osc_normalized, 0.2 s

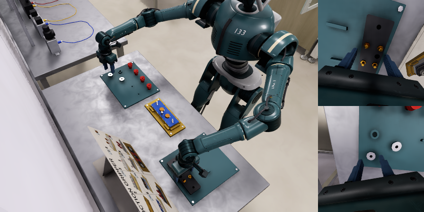R 538 -431 63, 0 0 -100, -32 95 0, 43. L 577 297 33, 0 0 -100, 100 -1 0, 72. Base. Camera 911 584 1035, -36 -51 -78, -82 58 0

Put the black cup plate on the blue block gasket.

[0.000, 0.000, 0.000, 0.000, 0.000, 0.000, 0.22, 0.001, -0.002, -0.018, 0.000, 0.000, 0.000, -0.31, 0.000, 0.000, 0.000]
